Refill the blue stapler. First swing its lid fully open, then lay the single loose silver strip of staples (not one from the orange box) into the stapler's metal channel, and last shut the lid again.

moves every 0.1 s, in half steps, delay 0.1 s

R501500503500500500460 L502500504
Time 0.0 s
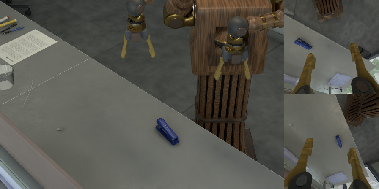C539 R487740611500600502600500496100e544663659 L575752586500600500600500496100e646697615

R501502503501504498460
R502508504504510498461
R505520503509522494500
R508534502513538489500
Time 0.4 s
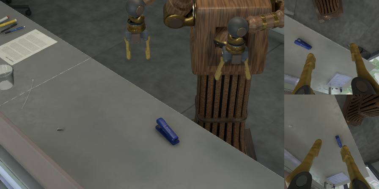C539 R487741611501600503600499493055e544664658 L575752586500600500600500496100e646697615

R511548502518554485500
R513562501523566481500
R516570500526574481500 L500498504
R517572499527578479500e458564399
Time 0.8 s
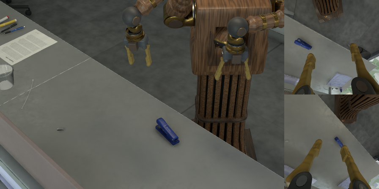C539 R489749611512599511593493464056e542667650 L575752586500600500600500496100e646697614

R517572499529580480500
R517572499527580479500
R517572499528580477500
R515572498528580477500
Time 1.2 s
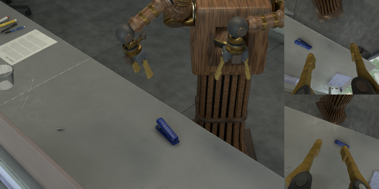C539 R492761610530594517567492426056e536675638 L575752586500600500600500496100e646697615

R517572496525578475500e442568434
R518572494518578474500e441564443
R518572494508578472500
R516570493500580469500
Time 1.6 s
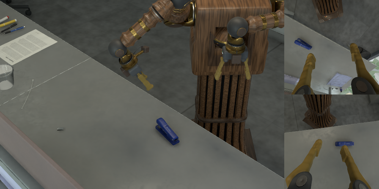C539 R495773608550586511527497404056e527682630 L575752586500600500600500496100e646697615

R515570491492580467500
R513570489489580468500e417542482
R512570488488580467500e418546485
R512570488488580467500
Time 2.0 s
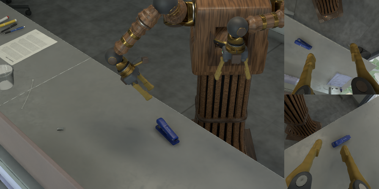C539 R497785606564575482482492402056e514687628 L575752586500600500600500496100e646697615

R511570490487580468500
R508568491488580469500e412560495
R507566493490576470500e416566495
R507560493491570473500e425570496
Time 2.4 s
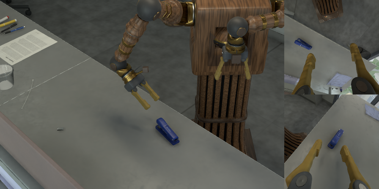C539 R499796604561561449440493420056e499693628 L575752586500600500600500496100e646697615

R505548496492556479500
R501534498493540484500
R500520500496524491500
R501510503499512494500
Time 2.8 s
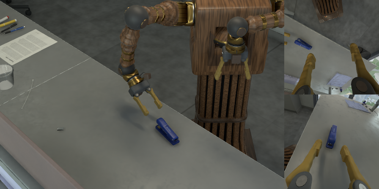C539 R500804602549551429418499442056e487703629 L575752586500600500600500496100e646697615

hold
hold
hold
hold
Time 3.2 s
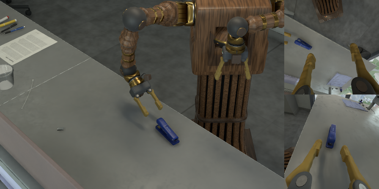C539 R500805602547550428416500445056e485705629 L575752586500600500600500496100e646697614

hold
R500498504
hold
R501498506
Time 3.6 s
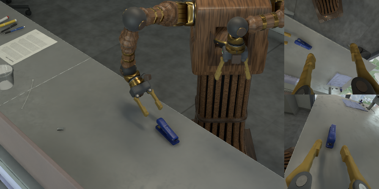C539 R500805603547550428416500445056e485705629 L575752586500600500600500496100e646697615

hold
hold
hold
R503508499
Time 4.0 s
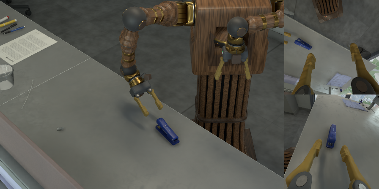C539 R500805603547550428416500445056e485705629 L575752586500600500600500496100e646697614

R505520491
R511540481
R516556474e509558470
R522560469e516562466
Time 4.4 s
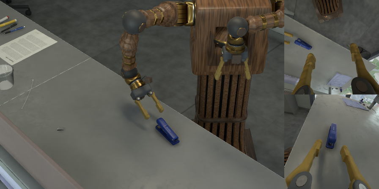C539 R501809600548550428416500445056e484707628 L575752586500600500600500496100e646697614

R523554467
R522538469
R519526477
R513514487
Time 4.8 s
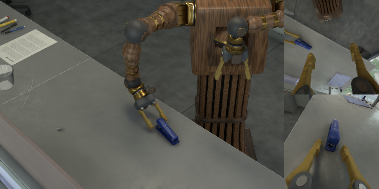C539 R505818595548550428416500445056e485716624 L575752586500600500600500496100e646697615

R506506494
hold
R503500499500498500460
R503500499500498500460
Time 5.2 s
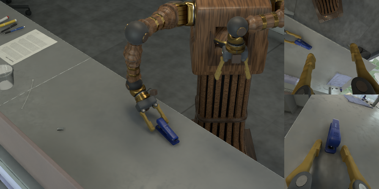C539 R506819593547550427416500445055e486717623 L575752586500600500600500496100e646697615

R503500502500498500460
R502500504500500500461
hold
hold
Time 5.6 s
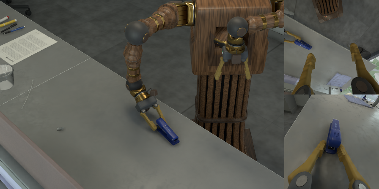C539 R506819593547550427416499445033e486717623 L575752586500600500600500496100e646697614

hold
hold
R511500502 L492504505502496501460
R521498501500498500500 L484512507504490500460
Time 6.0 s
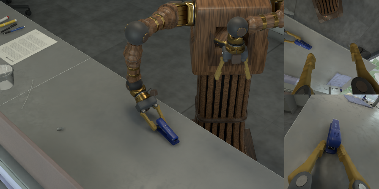C539 R506819593547550427416500445033e486717623 L575752586500600500600500496100e646697614

R533498499500488500500 L467526508511480502460
R539498498498478499500 L453538508514470504470
R540496499498468499500 L438546509517462506500
R539498501498460499500 L432552512520458505500
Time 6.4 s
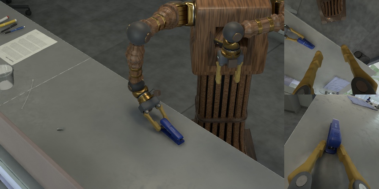C539 R511819592552550431420500439033e488716622 L569756586499600506600501508055e642699613

R539498501500456500500e540508477 L427556512520456505500
R537498501500454500500e543512475 L426558513522456506500
R537498501500460500500 L426562513522456506500
R537498501500468500500 L427564512521456508500
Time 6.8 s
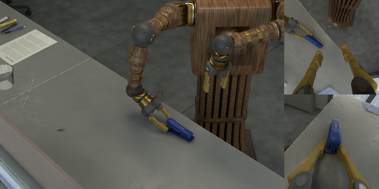C539 R517819592567550446437500422033e493716620 L557766588493598517595501532055e632706612

R535498500498480499500 L427568512520456510500
R531500500 L426570513518456513500
R522500499 L427576512517456515500
R513500501 L427578512514456516500
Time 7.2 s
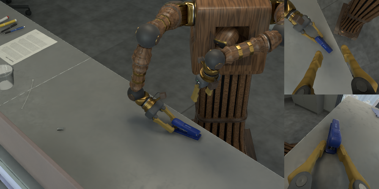C539 R522819592573550454447500415033e497717618 L545777589483595526584500554055e623716611

L425582511514454516500
R503500502500500500500 L427580512514454516500
L430578511514458516500
L438570509512462515500
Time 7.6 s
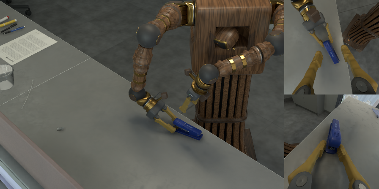C539 R523819591573550454447500415033e498717618 L533790590469591528568501574055e618726610

R501500503 L453554508510470511500
L468536506506478509500
L482520506
hold
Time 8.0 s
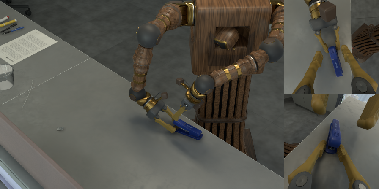C539 R523819591573550454447500415033e498716618 L525799591459587527555500584055e614735611

hold
hold
hold
hold
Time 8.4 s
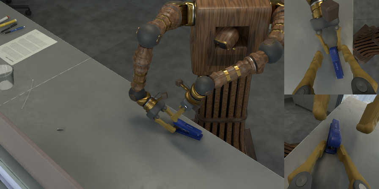C539 R523819591573550454447500415033e498716618 L524800591458587527554500584055e614736612

hold
L506496506
hold
hold
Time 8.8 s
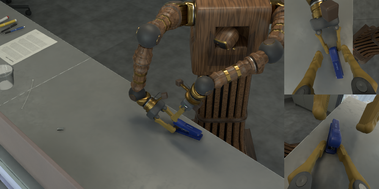C539 R523819591573550454447500415033e498717618 L524800591458587527554500584055e614736611

L503496507
hold
hold
hold
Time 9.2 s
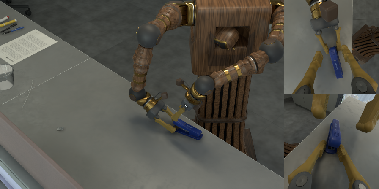C539 R523819591573550454447500415033e498717618 L524800591458587527554500584055e614736611

L502506504
L502514504500498500500
L501530506
L501542506500496500500
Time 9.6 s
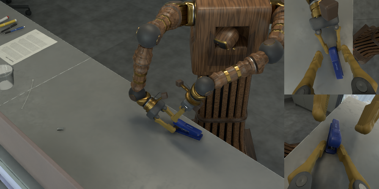C539 R523819591573550454447500415033e498717618 L524801591458587527553500585055e614736611

L501548506
L503548507
L504538505
L503528507
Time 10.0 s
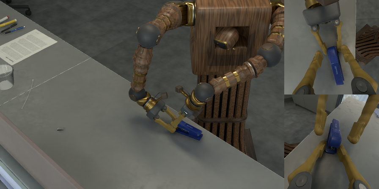C539 R523819591573550454447500415033e498717618 L524809591458587527552499585055e613741612

L503516507
hold
hold
L504498505498500499460
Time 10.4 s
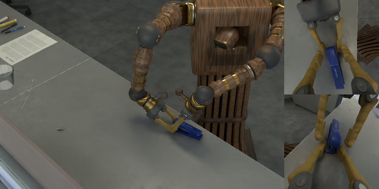C539 R523819591573550454447500415033e498717618 L524812591457587527552500585055e613744612

L504498505498500499460
L504496505500500500460
L504496505499500502460
L503496507499500502473
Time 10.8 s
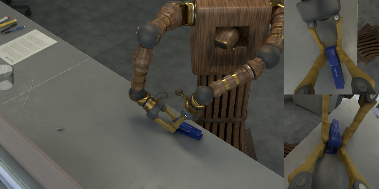C539 R523819591573550454447500415033e498717618 L524812591458587526552500585025e613744612

L503498507
hold
hold
hold
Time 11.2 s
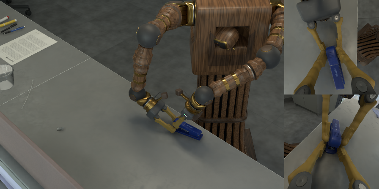C539 R523819591573550454447499415033e498717618 L524812591457587526552500585025e613744612

L504488505
L508478502500498500506
L513462498
L519446495
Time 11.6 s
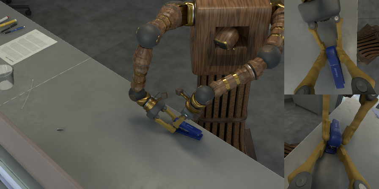C539 R523819591574550454447500415033e497717618 L524811591457586526552500585025e613743612

L531436488e514468492
L542430481498500499500e527466491
L553432474
L564438469
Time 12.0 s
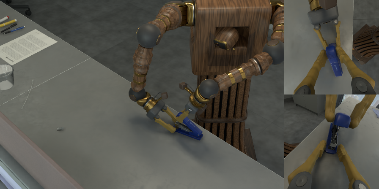C539 R524819591574550454447500415033e498717618 L529801588457586526552500585026e618737610

L571450464
L578462461
L582476459
L584490455
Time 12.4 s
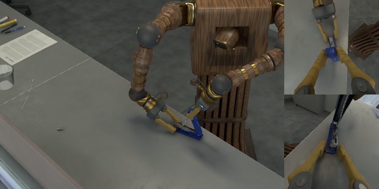C539 R524819591574550454447500415033e498717618 L539793582456586526552500585026e627731607

L584506458
L582520459
L578536461
L571548464
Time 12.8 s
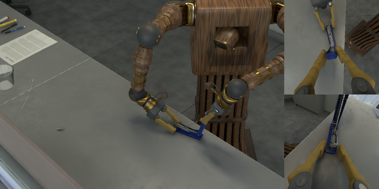C539 R524819591574550454447499415033e498717618 L552793574457586526552500585026e636731605

L563558470
L555568475
L544576482
L533580488
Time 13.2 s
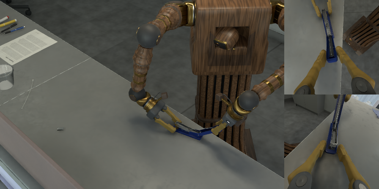C539 R524819591574550454447500415033e498717618 L562803568457586526552500585026e642737604

L522574495
L512564500
L507548504
L503536507
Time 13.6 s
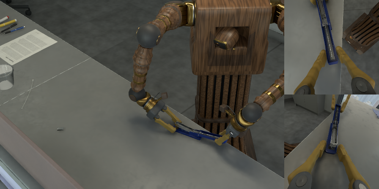C539 R524819591574550454447500415033e498717618 L564815567457586526552500585026e642745605

L503522507
hold
hold
hold
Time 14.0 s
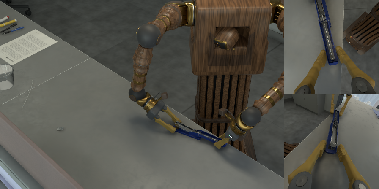C539 R524819591574550454448500415033e498717618 L564819567457586526552500585026e641748605

hold
R498500503500502500519
hold
hold
hold
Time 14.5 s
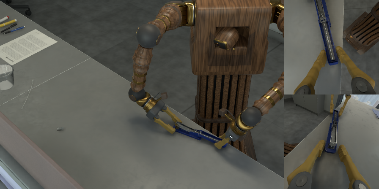C539 R523819591574549454447499415047e497717618 L565819567457586526552500585026e641748605

hold
R496494510
R487484513
R469468521500498500500
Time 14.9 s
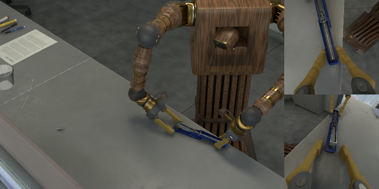C539 R523819591573550454447500415052e497717618 L565819567457587526552500585026e641748605

R456456527
R461462525e470476522
Re458486526
Re445494532
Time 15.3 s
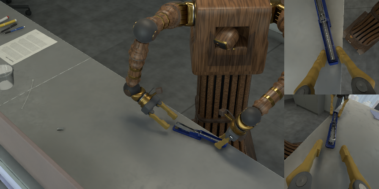C539 R517813595574550454447500415052e494712621 L565819567457587526552500585026e640748605

R498496503500500500475e440500536
R478492505503508499500e431496547
R448484508509524496500e439490550
R417480510517542496500
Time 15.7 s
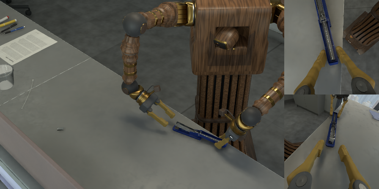C539 R516812595573550454447500415035e483709628 L565819567457587526552500585026e640748605

R395486506522556495500
R384492502525566494500
R378496500526572492500e482488526
R377498502526574492500e489486519
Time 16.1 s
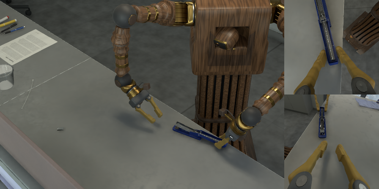C539 R501810596560553441426510434027e475705638 L565819567457587526552500585026e640748605

R377498502526574492500e497484512
R377498502526574492500e502484508
R377498502526574492500
R377496502528574493500
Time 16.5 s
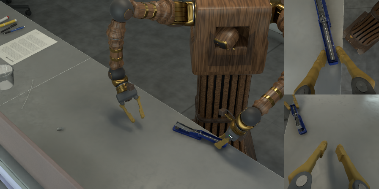C539 R481810596536561429407521471027e472701643 L565819567457587526552500585026e640747605

R376496504528574493500
R376496504528574493500
R375496505528576493500e519492484
R376496506528574493500e519496481
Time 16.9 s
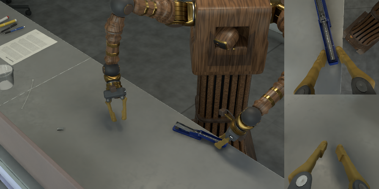C539 R461809596510571430405527514027e473697645 L565819567457587526552500585026e640748605

R376496506528574493500
R378496507528574493500
R381498507528574493500
R389500509528572493500
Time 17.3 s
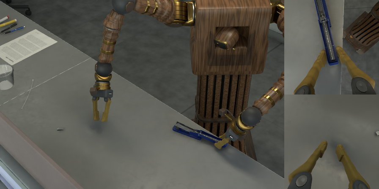C539 R441809597487581443421526555027e474695646 L565819567457587526552500585026e640747605

R390496508525568497500
R389490509524568499500
R387488513524568499500
R389490516525570494500
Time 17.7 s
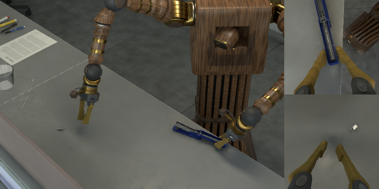C539 R422809597471589464449518584027e463699658 L565819567457587526552500585026e640747605

R394492517526568492500
R406494520523564493500
R427498516519552495500
R449504514514538497500
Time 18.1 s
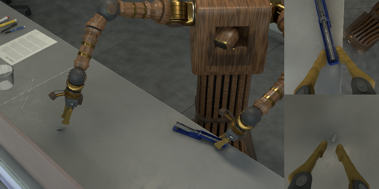C539 R404808598465593489485506599027e457712659 L565819567457586526552500585026e641747605

R472512511508522498500
R488514509
R498510508
hold
